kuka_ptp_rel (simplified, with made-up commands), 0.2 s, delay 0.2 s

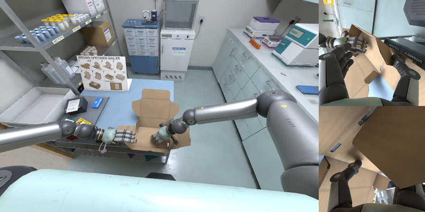R joints 79 26 -118 111 -30 -22 14, 416 39 867, 14 48 -87, -84 52 15, 49, tips 0 -34 145, 23 32 147, 0 33 147, -23 33 147. L joints 50 81 -95 115 -22 29 31, 342 209 922, 5 -85 -52, -4 52 -85, 96, tips 0 58 145, 23 -55 147, 0 -55 147, -23 -55 147. Torso joints 829. Base. Head 5 52. Camera 126 8 1550, 62 5 -78, 8 -100 0

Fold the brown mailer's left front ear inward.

R: PTP_REL {A1 0.00, A2 0.01, A3 -0.01, A4 0.09, A5 0.00, A6 -0.10, A7 0.03}
R: GRIP(48.0)
R: SET_index({index_x 0.0, index_y 2.2, index_z -0.4})
L: PTP_REL {A1 1.60, A2 -4.29, A3 0.98, A4 -1.16, A5 -3.84, A6 -0.09, A7 -0.45}
L: GRIP(95.0)
